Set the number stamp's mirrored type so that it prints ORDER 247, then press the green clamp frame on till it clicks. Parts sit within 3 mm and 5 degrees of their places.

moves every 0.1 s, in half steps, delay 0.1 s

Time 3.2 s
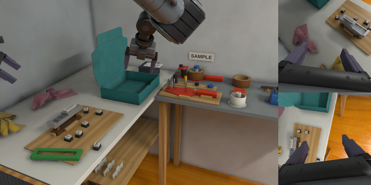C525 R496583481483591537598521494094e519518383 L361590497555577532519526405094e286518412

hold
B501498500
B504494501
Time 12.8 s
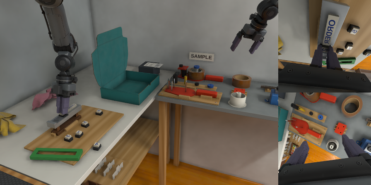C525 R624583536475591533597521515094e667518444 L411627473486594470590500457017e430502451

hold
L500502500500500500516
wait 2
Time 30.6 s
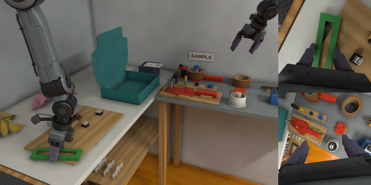C525 R624583536475591533597521515094e667518444 L417644425468595503508500600051e424502420

L500500500500500500490
L500500500500500500490
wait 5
L501478502
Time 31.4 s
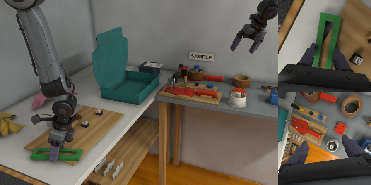C525 R624583536475591533597521515094e667518444 L417644425468595503508500600051e424502420

L500456509500494500500
L495446534500476500500
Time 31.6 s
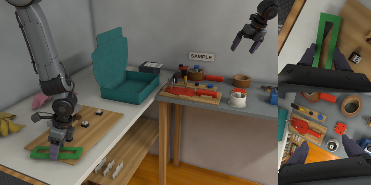C525 R624583535475591533597521515094e667518444 L417641426468595502508500600051e423500421

L492448560500458500500
L493452580500446500500
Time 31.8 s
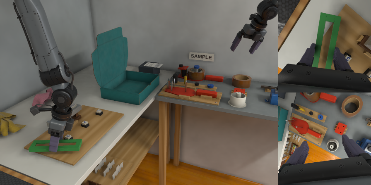C525 R624583535475591533597521515094e667518444 L416633432468595498491500600051e420492427

L492456587500440500500
L492458591499438498500
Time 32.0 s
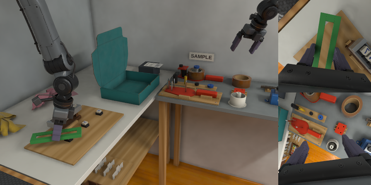C525 R624583536475591533597521515094e667518444 L415628442469595491469499595051e420489432

L493458593497436499500
L493458593498436501500
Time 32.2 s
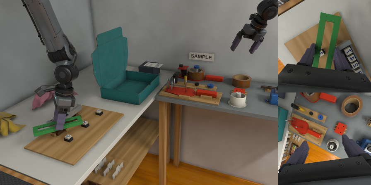C525 R624583536475591533597521515094e667518444 L414624452473595483447500585051e420489435

L494460590498438501500
L494466586500440500500
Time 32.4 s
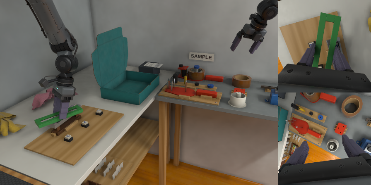C525 R624583536475591533597521515094e667518444 L414620460476595479433500574051e421490436

L495476579500446500500
L497498557500460500500
